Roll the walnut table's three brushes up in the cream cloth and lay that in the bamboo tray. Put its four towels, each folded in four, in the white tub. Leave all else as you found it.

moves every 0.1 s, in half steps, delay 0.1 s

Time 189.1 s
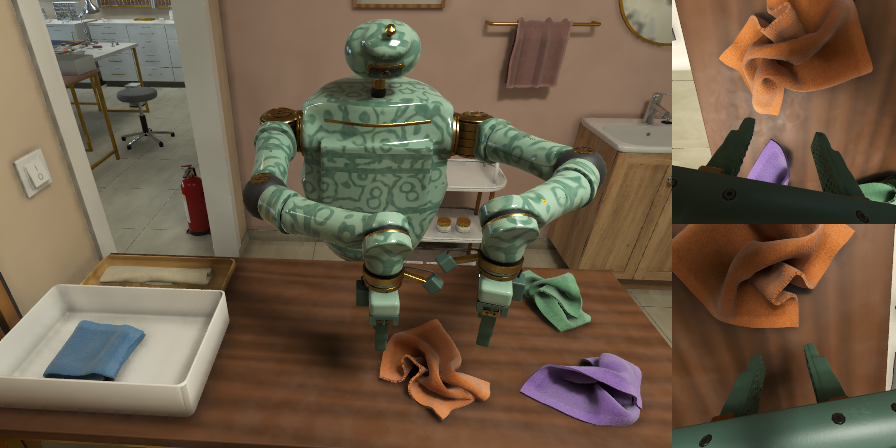C531 R520647396500600500498500400041e465598444 L564638392500600500532500595060e617585443

hold
hold
hold
R510522503500506500500
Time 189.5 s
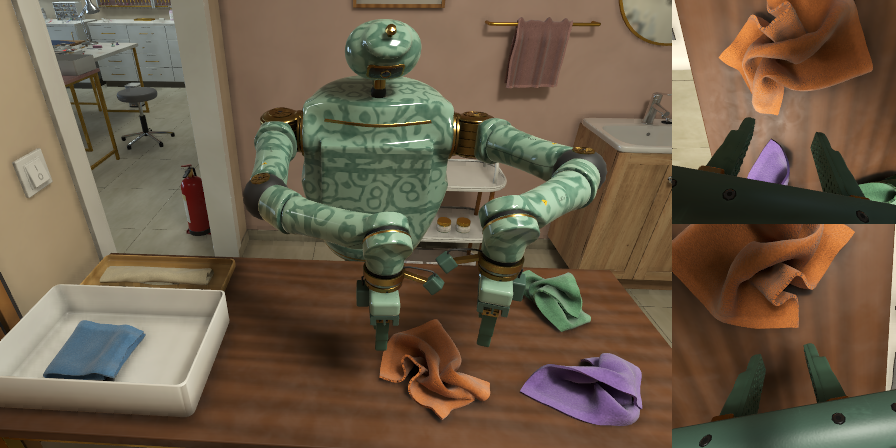C531 R520647396500600500498500400041e466598444 L565638392500600500531500595060e617585443

R520546501500512500500
R524556501500514500500
R522554500500512500500
R514546503500508500500
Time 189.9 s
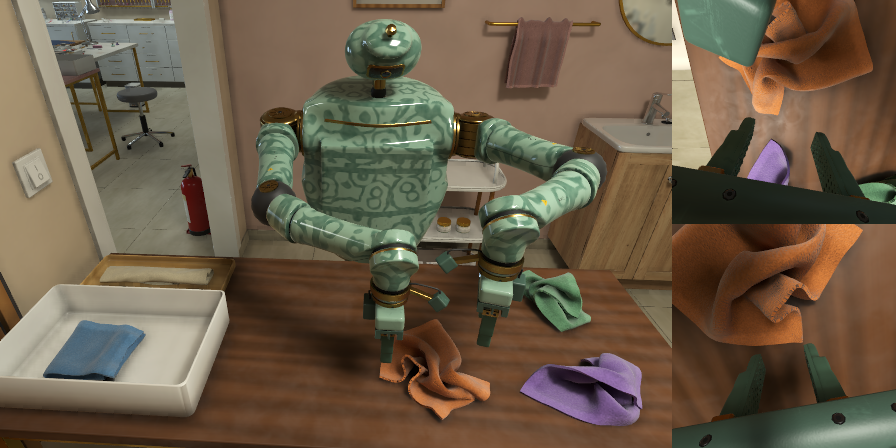C531 R525658396500600500489500401041e471604444 L565638392500600500531500595060e617585443

R505536503
R499532502
R499530502
R499528502
